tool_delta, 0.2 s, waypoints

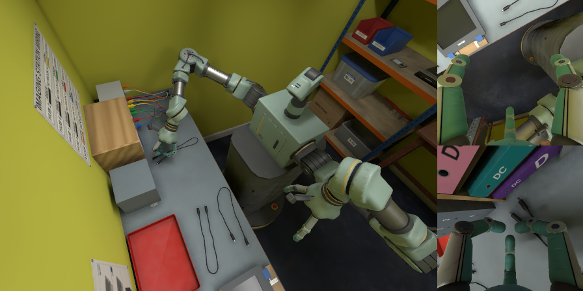R -208 851 516, -35 84 -42, 55 55 63, 18, tips 0 -17 133, 14 9 133, -15 9 133. L 315 588 173, 0 100 0, -50 0 87, 142, tips 0 82 147, 71 -41 147, -71 -41 147. Base. Camera 1714, 7 82 56, 100 -9 0

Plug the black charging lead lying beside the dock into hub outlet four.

R503523547500500500499t500500500i502500500m499501499 L500500500499500500500 B500500500
